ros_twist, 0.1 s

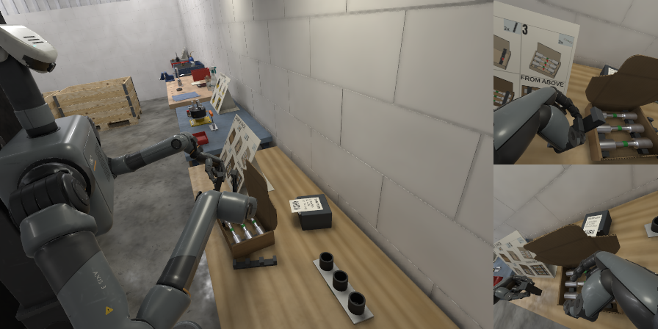R 465 -38 1019, -23 90 -37, 84 -1 -54, 21, tips 17 20 123, 26 71 125, 6 43 75, -13 41 66. L 481 211 967, -12 -72 -68, -94 -14 32, 9, tips 16 -28 123, 25 -62 125, 6 -44 63, -13 -42 56. Base. Camera 273 -745 1548, 30 83 -48, 91 -40 -13

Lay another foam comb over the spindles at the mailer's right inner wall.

right_twist: {linear: {x: 0.000, y: 0.000, z: 0.000}, angular: {x: 0.00, y: 0.00, z: 0.00}}
right_gripper: {position: 0.022}
right_thumb: {thumb_x: 0.000, thumb_y: 0.000, thumb_z: 0.000}
right_index: {index_x: 0.000, index_y: 0.000, index_z: 0.000}
right_middle: {middle_x: 0.000, middle_y: 0.000, middle_z: 0.000}
right_ring: {ring_x: 0.000, ring_y: 0.000, ring_z: 0.000}
left_twist: {linear: {x: -0.010, y: -0.204, z: 0.081}, angular: {x: -0.90, y: 0.18, z: 0.16}}
left_gripper: {position: 0.000}
left_thumb: {thumb_x: 0.000, thumb_y: 0.000, thumb_z: 0.000}
left_index: {index_x: 0.000, index_y: 0.000, index_z: 0.000}
left_middle: {middle_x: 0.000, middle_y: 0.000, middle_z: 0.000}
left_ring: {ring_x: 0.000, ring_y: 0.000, ring_z: 0.000}
cmd_vel: {linear: {x: 0.000, y: 0.000}, angular: {z: 0.00}}
